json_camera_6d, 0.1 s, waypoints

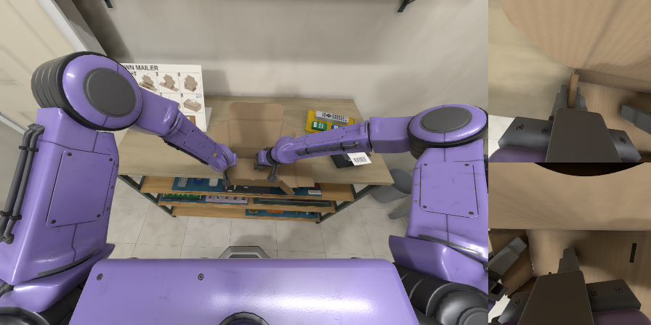R 56 16 736, -43 29 85, 90 13 41, 0. L -73 -11 734, 2 1 100, 100 4 -2, 13. Base. Head 0 57. Camera 1495, 0 -54 -84
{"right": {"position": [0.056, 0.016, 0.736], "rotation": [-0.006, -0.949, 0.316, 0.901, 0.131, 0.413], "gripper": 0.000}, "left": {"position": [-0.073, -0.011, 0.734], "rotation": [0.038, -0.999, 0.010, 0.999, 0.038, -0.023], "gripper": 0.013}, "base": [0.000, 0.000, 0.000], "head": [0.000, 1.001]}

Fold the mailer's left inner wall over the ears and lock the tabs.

{"right": {"position": [0.056, 0.016, 0.734], "rotation": [-0.002, -0.946, 0.325, 0.907, 0.136, 0.399], "gripper": 0.000}, "left": {"position": [-0.072, -0.008, 0.741], "rotation": [0.034, -0.999, 0.014, 0.999, 0.034, -0.020], "gripper": 0.011}, "base": [0.000, 0.000, -0.001], "head": [0.002, 0.999]}
